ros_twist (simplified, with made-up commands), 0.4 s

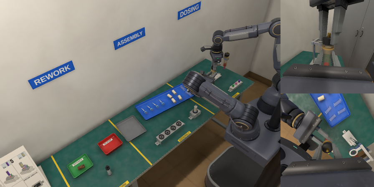R 451 -35 1065, 0 -1 -100, 79 -61 0, 33. L 450 -39 1011, 12 -99 -1, -99 -12 0, 24. Base. Camera -254 1050 1985, 62 -40 -67, -61 -78 -10

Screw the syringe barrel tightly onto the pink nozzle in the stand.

right_twist: {linear: {x: 0.000, y: 0.000, z: 0.000}, angular: {x: 0.00, y: 0.00, z: 0.00}}
right_gripper: {position: 0.023}
left_twist: {linear: {x: 0.001, y: 0.001, z: 0.001}, angular: {x: 0.00, y: 0.00, z: 0.00}}
left_gripper: {position: 0.044}
cmd_vel: {linear: {x: 0.000, y: 0.000}, angular: {z: 0.000}}
